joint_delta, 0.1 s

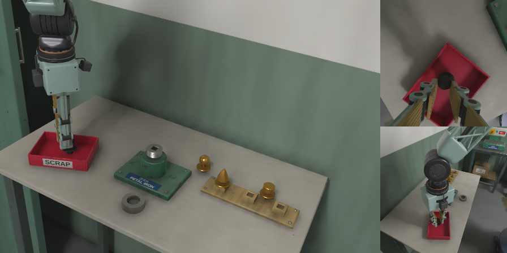R joints -29 52 90 0 39 -114, 784 423 59, 0 0 -100, -59 -81 0, 27. Torso joints 162. Camera 74 -277 713, 77 35 -53, 46 -88 8

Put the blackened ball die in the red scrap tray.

R500500500501500499521
